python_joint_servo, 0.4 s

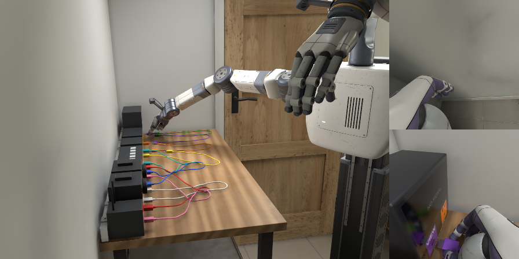R joints 63 93 -111 44 -106 25 -59, 233 -976 40, 47 -33 -82, -58 -82 0, 8, tips 15 30 124, 15 61 125, 7 45 63, -11 43 56, -22 42 51. L joints 111 35 -72 85 76 -98 47, 602 170 433, 0 0 -100, -100 0 0, 96, tips 15 12 123, 21 -106 124, 4 -106 125, -13 -107 122, -28 -104 102. Torso joints 696. Base. Camera 1104 463 551, -61 -74 -29, -77 64 -2
right.servo_j([1.097, 1.629, -1.935, 0.771, -1.851, 0.436, -1.030])
right.gripper.move(0.008)
right.move_thumb(0.015, 0.030, 0.124)
right.move_index(0.015, 0.061, 0.125)
right.move_middle(0.007, 0.045, 0.063)
right.move_ring(-0.011, 0.043, 0.056)
right.move_little(-0.022, 0.042, 0.051)
left.servo_j([1.944, 0.612, -1.251, 1.487, 1.335, -1.708, 0.823])
left.gripper.move(0.096)
left.move_thumb(0.015, 0.012, 0.123)
left.move_index(0.021, -0.106, 0.124)
left.move_middle(0.004, -0.106, 0.125)
left.move_ring(-0.013, -0.107, 0.122)
left.move_little(-0.028, -0.104, 0.102)
torso.move(0.696)
base.move(0.000, 0.000, 0.000)

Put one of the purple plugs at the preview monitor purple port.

right.servo_j([1.097, 1.587, -1.941, 0.694, -1.717, 0.433, -1.132])
right.gripper.move(0.000)
right.move_thumb(0.016, 0.043, 0.121)
right.move_index(0.017, 0.048, 0.121)
right.move_ring(-0.011, 0.044, 0.056)
right.move_little(-0.021, 0.041, 0.051)
left.servo_j([1.944, 0.613, -1.251, 1.488, 1.335, -1.709, 0.824])
